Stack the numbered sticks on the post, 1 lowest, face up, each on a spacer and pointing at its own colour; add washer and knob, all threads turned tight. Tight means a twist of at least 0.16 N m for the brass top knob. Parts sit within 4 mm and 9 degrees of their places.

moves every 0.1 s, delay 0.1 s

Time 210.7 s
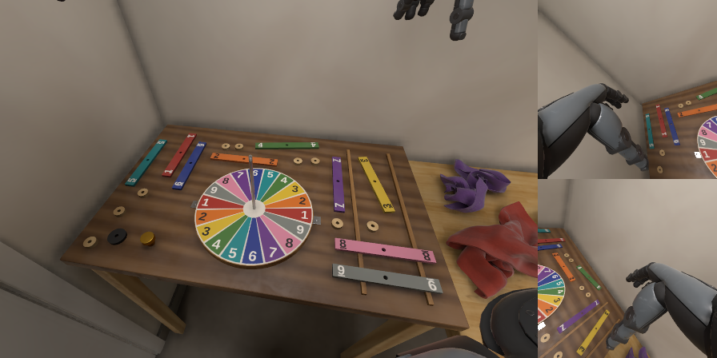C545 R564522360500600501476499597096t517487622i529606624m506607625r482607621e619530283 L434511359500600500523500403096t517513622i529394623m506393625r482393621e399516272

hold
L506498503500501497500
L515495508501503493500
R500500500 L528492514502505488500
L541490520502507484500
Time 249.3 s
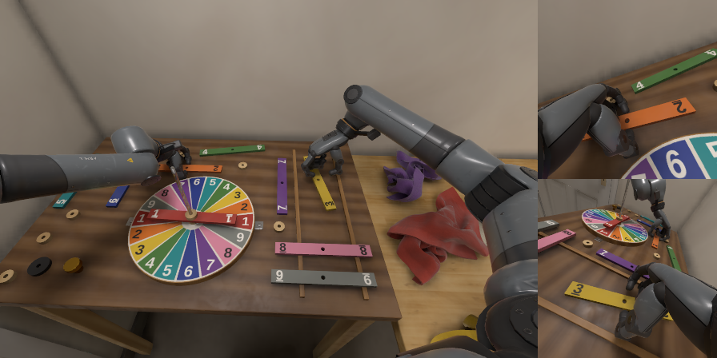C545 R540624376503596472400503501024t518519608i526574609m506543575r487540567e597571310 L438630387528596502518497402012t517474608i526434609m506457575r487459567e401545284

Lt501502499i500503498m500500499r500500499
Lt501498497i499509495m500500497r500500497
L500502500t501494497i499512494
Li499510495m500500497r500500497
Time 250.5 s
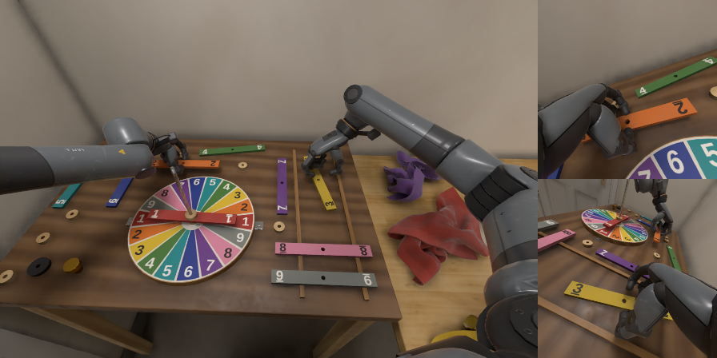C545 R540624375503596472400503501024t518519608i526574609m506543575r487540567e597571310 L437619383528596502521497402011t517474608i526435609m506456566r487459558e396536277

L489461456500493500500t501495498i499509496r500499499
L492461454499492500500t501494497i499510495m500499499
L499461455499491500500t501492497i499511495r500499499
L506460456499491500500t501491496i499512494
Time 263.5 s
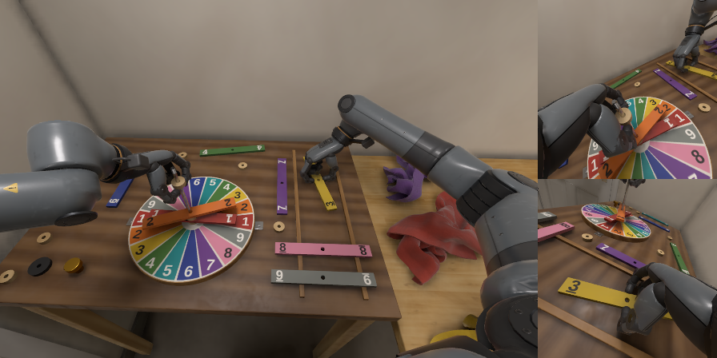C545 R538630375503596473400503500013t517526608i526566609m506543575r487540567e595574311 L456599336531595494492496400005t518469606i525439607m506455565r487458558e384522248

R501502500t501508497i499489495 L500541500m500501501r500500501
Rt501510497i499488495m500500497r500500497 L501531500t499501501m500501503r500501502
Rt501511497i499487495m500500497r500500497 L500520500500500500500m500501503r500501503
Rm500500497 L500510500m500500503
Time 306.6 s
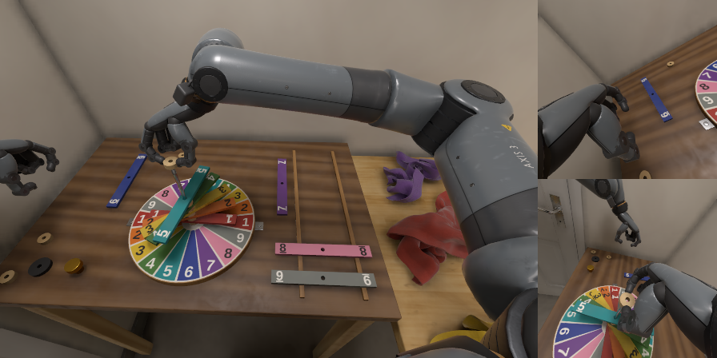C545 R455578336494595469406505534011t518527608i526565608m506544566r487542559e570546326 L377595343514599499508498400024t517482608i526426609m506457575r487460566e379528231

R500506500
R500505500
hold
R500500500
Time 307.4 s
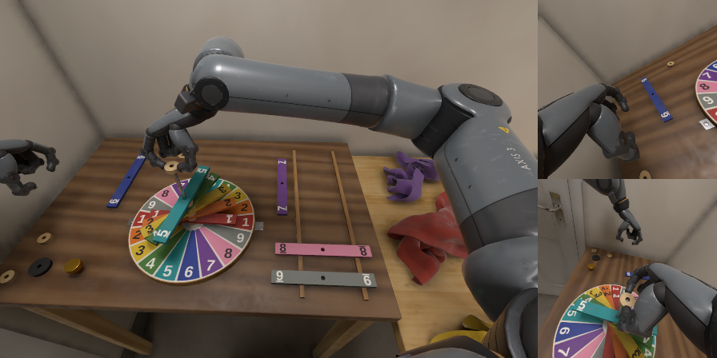C545 R455581336494595469406505534011t517527608i526565608m506544566r487542559e570548326 L377595343514599499508498400024t517482608i526426609m506457575r487460566e379528231

R500525499
R501533499501500499500
R501536499t501504499i499496499
R501534499e501513499
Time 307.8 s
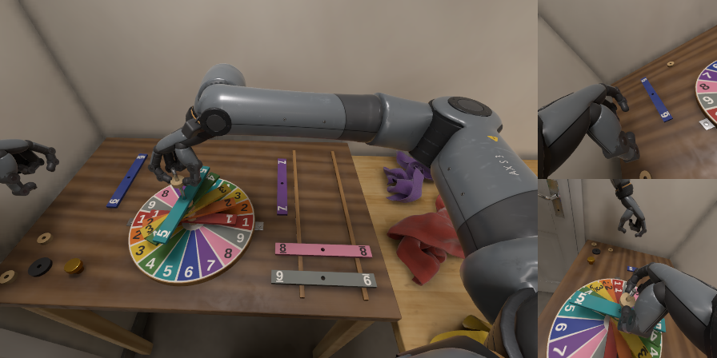C545 R455592336495595470406505534011t517527607i526565608m506544566r487542559e570552325 L377595342514599499508498400024t517482608i526426609m506457575r487460566e379528231

R501527499t501505499i499495498m500501499r500501499e502508499
R501519499i499494498m500501498
R501509499t501506498i499493497r500501498
hold
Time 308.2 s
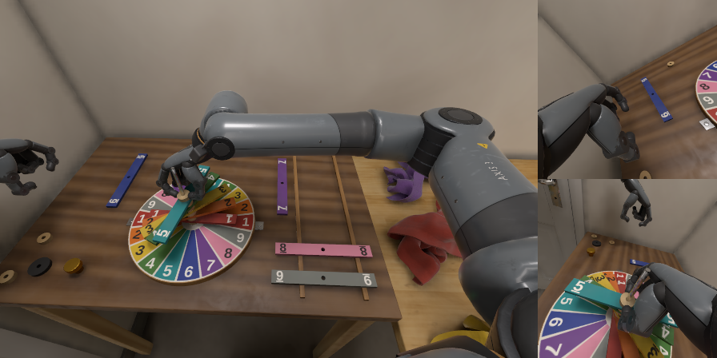C545 R455603336495595470406506534011t517528607i526565609m506545565r487542558e570556325 L377595342514599499508498400024t517482608i526426609m506457575r487460566e380528231

Rt501507498i499492497m500500499
Rt502507498
Rt501505498i499494497 L500500500500499500500
Rt501502499i500498499 L502502502500496500500
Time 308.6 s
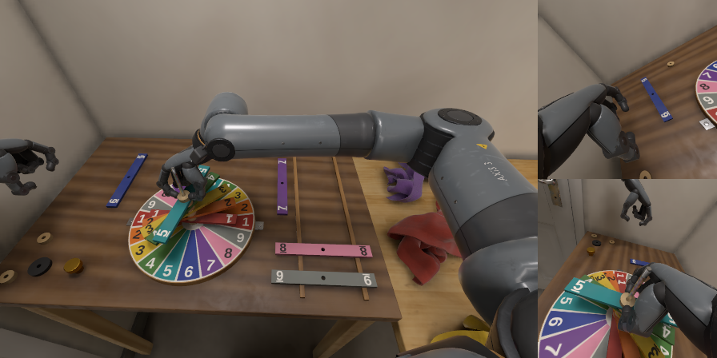C545 R455603336495595470406505534011t517528607i526565609m506545564r486543557e570556325 L377595343514599499509498400024t517482608i526426609m506457575r487460566e380528231

Rt500499500i500501500m500500501 L505504505500492499500
Rt500498500 L507507509500485499500
R500500500t500497501i500502500 L509509513500480498500
Rt500497500i500502500 L511512515501477498500
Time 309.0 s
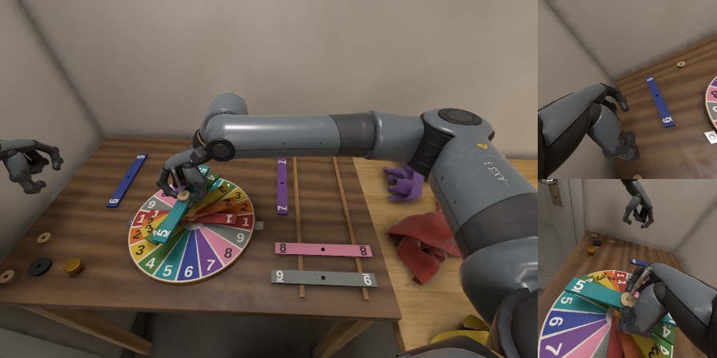C545 R455603336495595470406506534013t517527607i526567609m506545564r486543557e570556325 L379597346515599501526497403024t517482608i526426609m506457575r487460566e379528233

Rt500494501i501506500m500500501r500499502 L513513517501474498500
Rt500494500i500506500m500499505r500499505 L514513518502473498500
R501498501t500495500m500499507r500498506 L513513518502473498500
R502492508m500499507r500498506 L513513518502472498500
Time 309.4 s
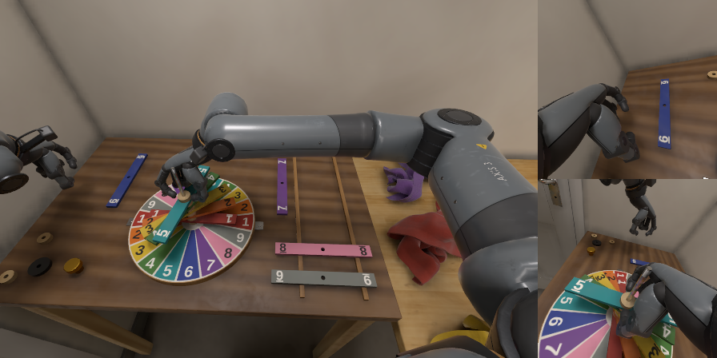C545 R455603336495595470406506534022t517520608i526573609m506544567r487542560e570556325 L384603353516598508560497420024t517482608i526426609m506457575r487460566e380530240

R504485518i500501500m500500505r500499505 L512513518502472498500
R512479530m500500504r500500504 L512513518502473499500e510506534
R523477537500499500500 L513513518502473499500
R537480534501498500500 L513512518502473499500
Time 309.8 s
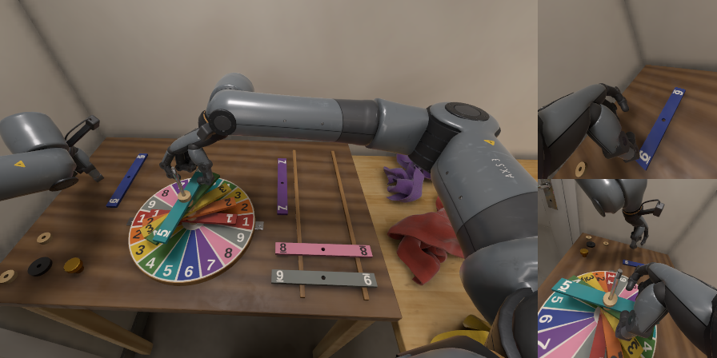C545 R459595345495595470406505534024t517519608i526574609m506544574r487540566e571554325 L389609362513598517587497451024t517482608i526426609m506457575r487460566e383534254

R548488526501497500500 L514513518502473499500
R553502522501497500500 L514513518502473500500
R552516521500497500500e530504488 L513513518503473500500e525511538
R549527520500497500500e526506488 L512514517503475500500e526513535
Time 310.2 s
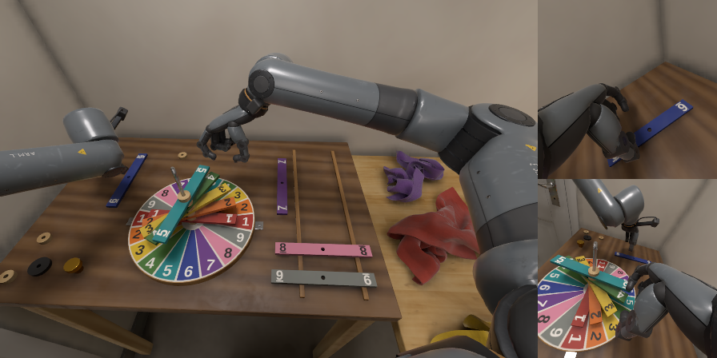C545 R479593357495596471405504530024t517519608i526574609m506544575r487541567e582553322 L395615370506597524599496490024t517482608i526426609m506457575r487460566e390539270

R546532518501497500500 L510515515502479501500e525517529
R545534517501497500500 L506520509501487500500e519517521
R544535517501497500500 L503521504501494500500e511513511
R541537515501497499500 L501514501500497500500
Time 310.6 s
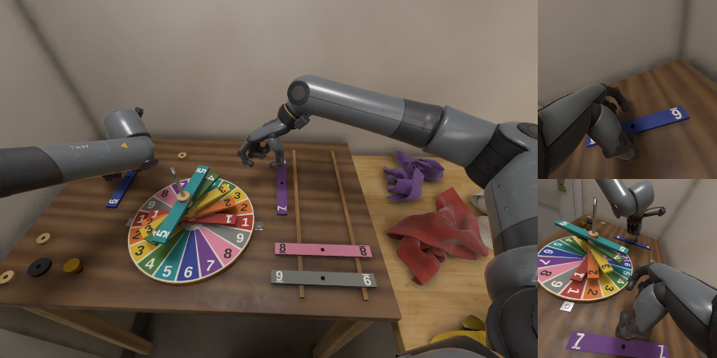C545 R502610367496596472403503525024t517519608i526574609m506544575r487541567e593558315 L398624375499596528598496517024t517482608i526426609m506457575r487460566e401547283

R536537513 L500504500500499500500
R524532509500499500500
R511525504500499500500
R503513501
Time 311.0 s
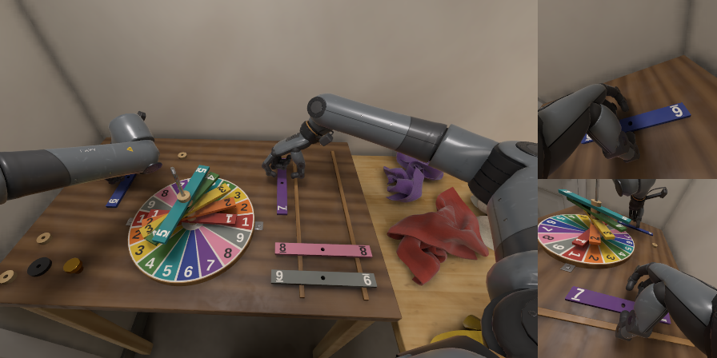C545 R513623371496596472403503523024t517519608i526574609m506544575r487541567e595564314 L398624376498596528598496518024t517482608i526426609m506457575r487460566e401547284

R500504500
L500500500
hold
L500501500
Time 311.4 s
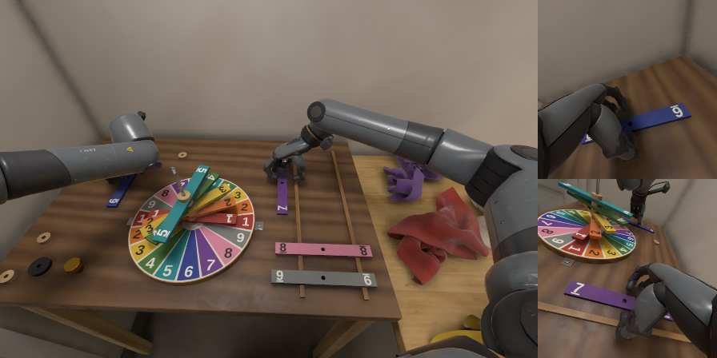C545 R513624372497596472403503523024t517519608i526574609m506544575r487541567e595564314 L398625376499596528598496518024t517482608i526426609m506457575r487460566e401547284

L498506499
L497511499
L497514499
L499513499
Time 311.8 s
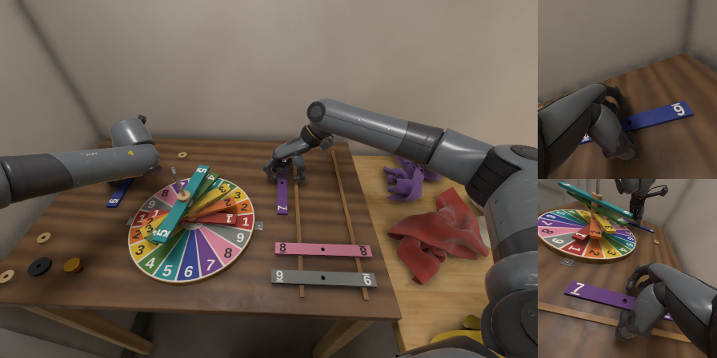C545 R513624371497596472403503523024t517519608i526574609m506544575r487541567e595564314 L397629375499596527598496518024t517482608i526426609m506457575r487460566e402550284

L500508500
hold
hold
hold
L500502500500500501500t500494500i499505500
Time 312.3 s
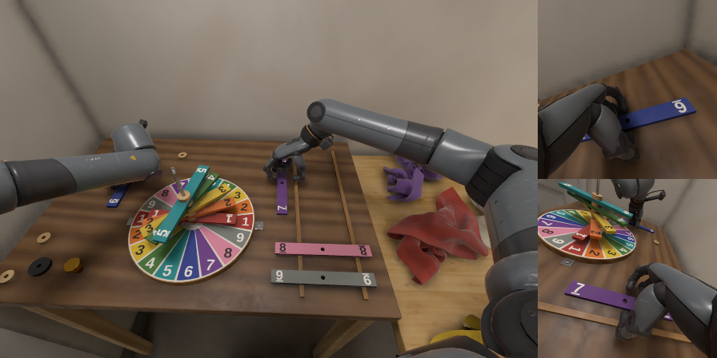C545 R513624372497596472403503523024t517519608i526574609m506544575r487541567e595564314 L397630376498596528598496518024t517482607i526426609m506457575r487460566e402551285

Lt500489500i499511500
Lt500489500i499512500
Lt500491500i499505500
Lt500501500i500501499
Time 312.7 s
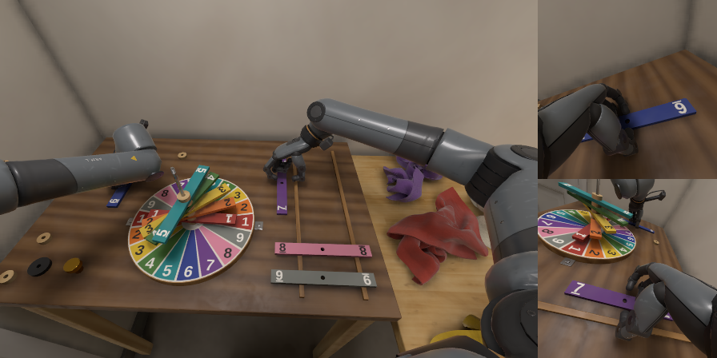C545 R513624372497596472403503523024t517519608i526574609m506544575r487541567e594564314 L397630376498596528598497518012t517474608i526435610m506457575r487460566e402551285

Lt501500499i500505497m500500498r500500498
Lt501496497i499511494m500500497r500500497
Lt501493498i499511495
Lt501491497i499512495m500500497r500500497
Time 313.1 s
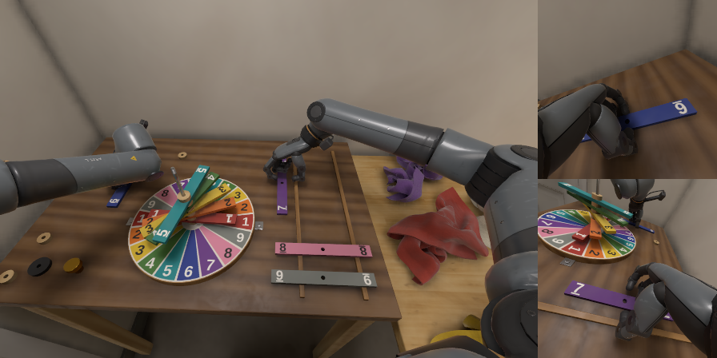C545 R513624372497596472403503523024t517519608i526574609m506544575r487541567e595564314 L397630376498596528598497518012t517475607i526436608m506456573r487460564e402551285

L500501500t501489497i499513495m500500497r500500497
L500497500m500500497
L500490500m500500497r500500497
L502478500500503500500t501492497i499511495m500500497
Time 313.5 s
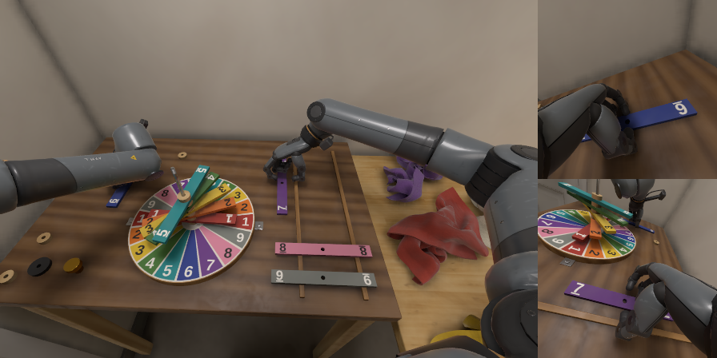C545 R513624371497596472403503523024t517519608i526574609m506544575r487541567e595564314 L397629375498596528598497518011t517474608i526436610m506456569r487460561e402550284

L505468499500507500500t501495498i499508497m500500497r500499497e492480493
L511468498500514500500t501497498i499506497m500500497e489477489
L517473497500521500500t501496498i499507497m500500497r500499498
L520477498500525500500t501497498m500499498r500499499
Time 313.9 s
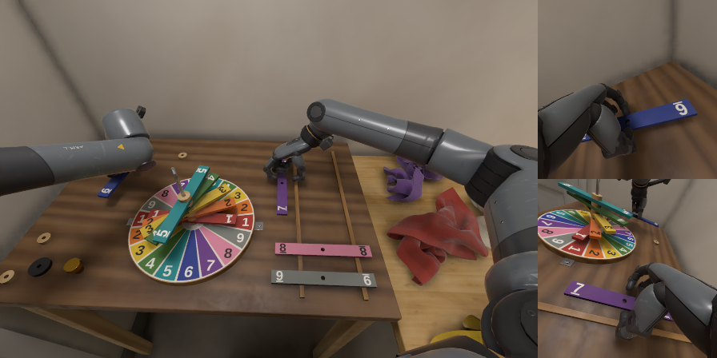C545 R513625372497596472403503523024t517519608i526574609m506544575r487541567e595564314 L401618375502596528600497503011t517474608i526436610m506456566r487459558e398544281

L521477499500527500500t501496498i499508496r500499499
L522478498499527500500t501494497i499509495m500499499r500499499
L522477498500527499500t501496498i499508496
L522477499500527499500t501497498i499507497e492486485
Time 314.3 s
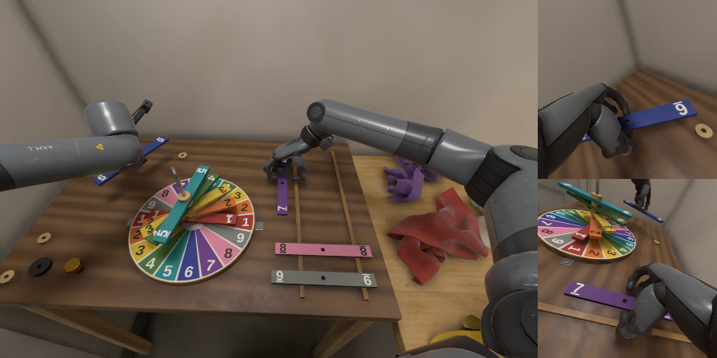C545 R513625371497596472403503523024t517519608i526574609m506544575r487541567e595564314 L411607374512596525593498463012t516474608i526436610m506455564r486458557e392537273

L522477499500527499500t502496498i500508496
L522477499500527500500t501497498i499507497
L521477499500527500500t501495498i499508496
L522477499500527499500t501497498i500507497
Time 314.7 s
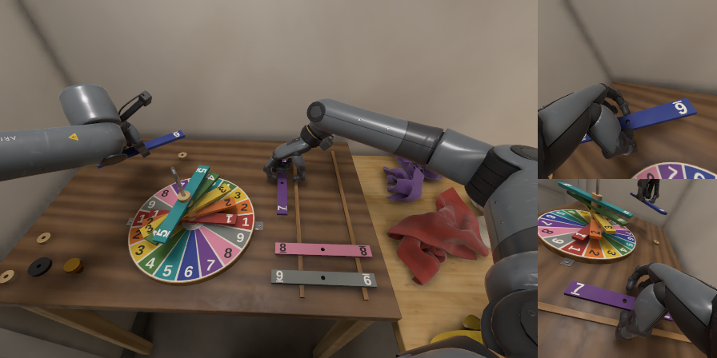C545 R513625371497596472403503523024t517519608i526574609m506544575r487541567e595564314 L422596374522596517566498425012t517474608i526436610m506455563r486457556e389531266

L522478499499526499500t501496498
L522477499500526500500t501497498e501489496
L522477499500527500500e502488497
L522478498500527500500
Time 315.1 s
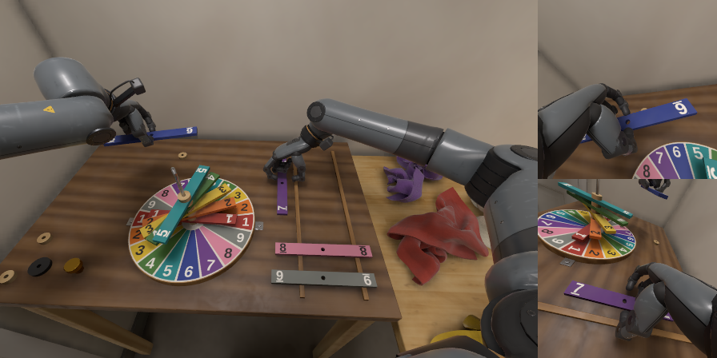C545 R513625371497596472403503523024t517519608i526574609m506544575r487541567e595564314 L432586373527596506531497405012t517474608i526436610m506455563r486457556e389527264

L521479497500527500500t501495498i499508496
L521481495500527500500t501497498i500507497
L520484492500527500500t501496498
L519488488500527500500t501497498
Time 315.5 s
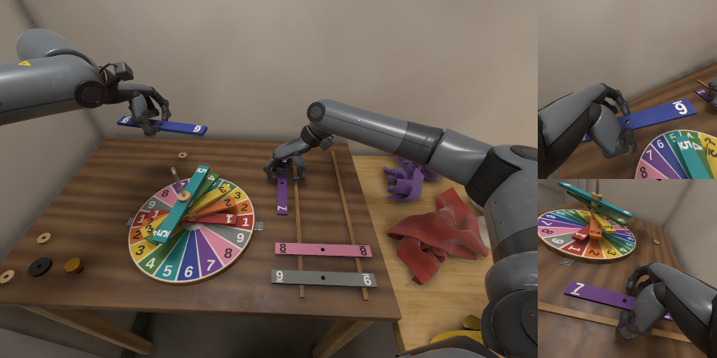C545 R513625371497596472403503523024t517519608i526574609m506544575r487541567e595564314 L442578370527596495491497400012t517474608i526436610m506455563r486457556e390526265

L518490484499528500500t501495498i499508496
L516493480499528500500t501494497i499509495
L516496478500527500500t501493497i499510495e500503501
L515499475500527500500t501492496i499511494
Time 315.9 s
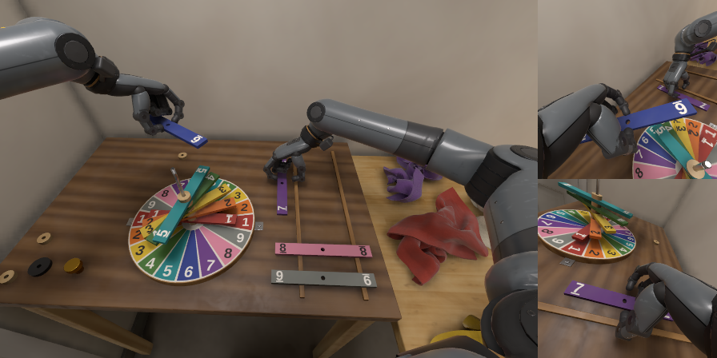C545 R513625371497596472403503523024t517519608i526574609m506544575r487541567e595564314 L448575363524596485456497410012t517474608i526436610m506455563r486457556e390528266

L515500473500527501500t502490496i499512494
L515501471499527501500i499513493
L514501471499527500500
L513502474499525500500
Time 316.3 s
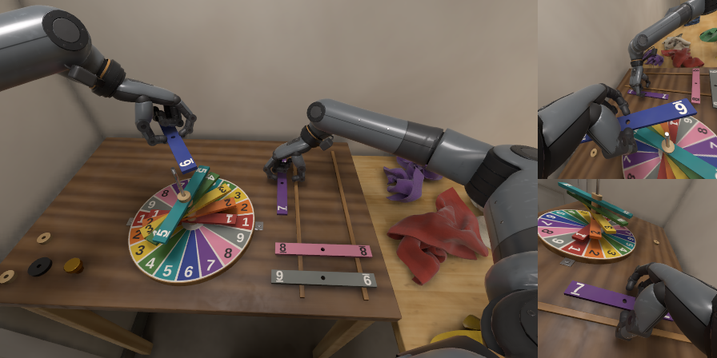C545 R513625371497596472403503523024t517519608i526574609m506544575r487541567e595564314 L455575351515596478424497436012t517474608i526436610m506455563r486457556e390530267

L512502477499522500500e503502505
L509501482499517500500
L505500488499511500500
L503500494500505500500t501493497i499510495
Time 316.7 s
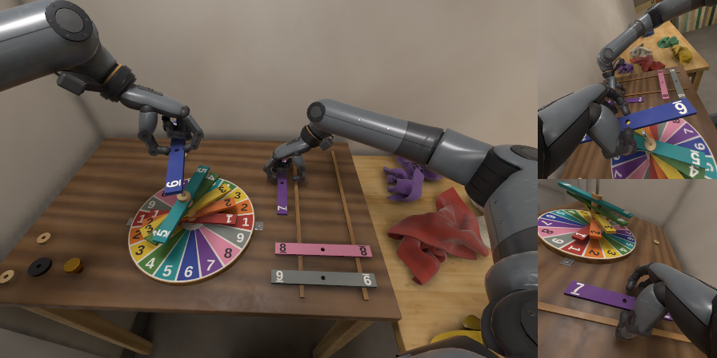C545 R513625371497596472403503523024t517519608i526574609m506544575r487541567e595564314 L459575342508596474408497461012t517474608i526436610m506455563r486457556e390531269

Lt501497498i500507497
hold
hold
L497503496500500502500
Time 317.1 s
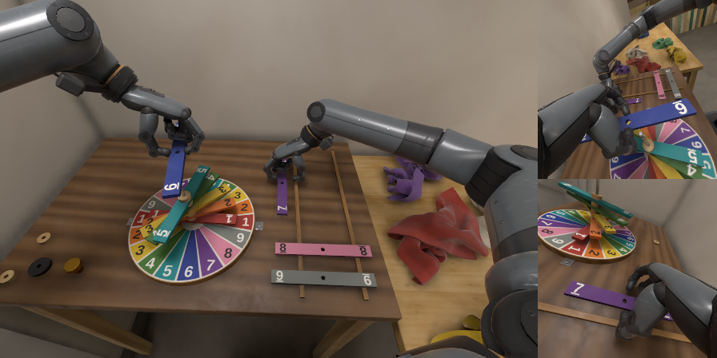C545 R513625371497596472403503523024t517519608i526574609m506544575r487541567e595564314 L460575341508596474407497463012t517474608i526436610m506455563r486457556e391531269

L493506491500501503500
L492506489500502503500
L493506491
L496506495
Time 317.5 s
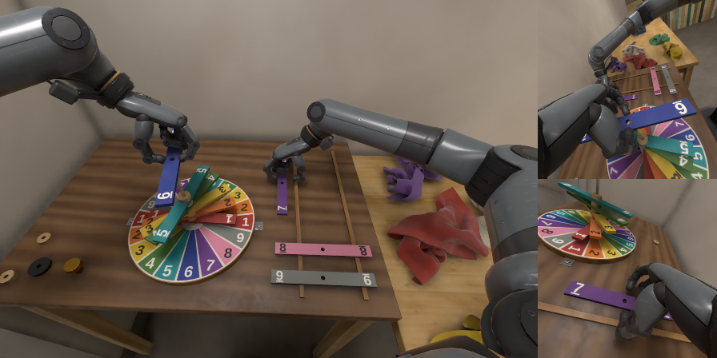C545 R513625372497596472403503523024t517519608i526574609m506544575r487541567e595564314 L457577337504596474407494465012t517474608i526436610m506455563r486457556e389531267

L499506499500500501500
L500506500
L501505499
hold
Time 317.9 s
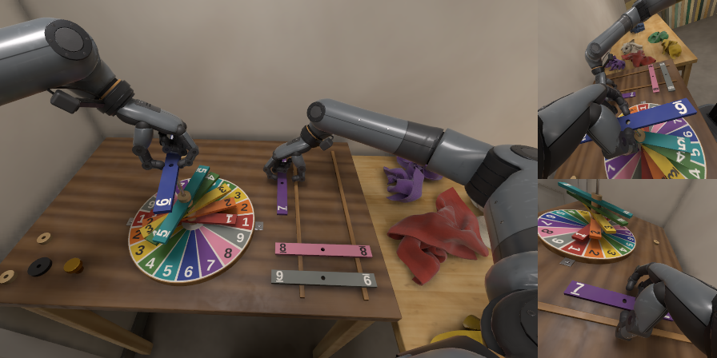C545 R513625371497596472403503523024t517519608i526574609m506544575r487541567e595564314 L456580337503596474407493465012t517474608i526436610m506455563r486457556e388532266

L500500500
hold
hold
L500509500
L500520499
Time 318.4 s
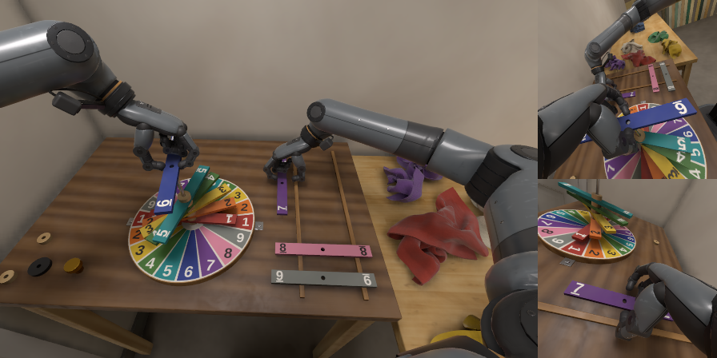C545 R513625371497596472403503523024t517519608i526574609m506544575r487541567e595564314 L456582337503596474407493465012t517474608i526436610m506455563r486457556e388533266

L500534499500500499500e498509500
L500541500
L500536500
L500525499
